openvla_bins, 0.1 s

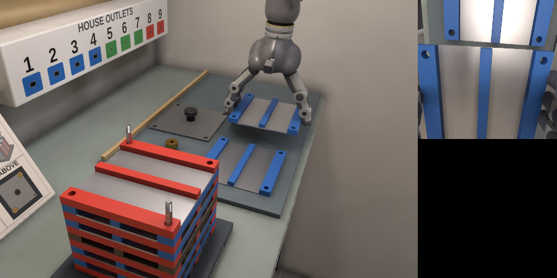R 138 -70 867, -6 85 52, -94 -23 27, 152, tips 0 -95 174, 30 83 178, 0 83 178, -30 83 178. Base. Camera 462, 4 -86 -51

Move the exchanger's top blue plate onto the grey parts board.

132 133 140 128 128 128 234 128 128 128 128 128 128 128 128 128 128 128 128 128 128 128
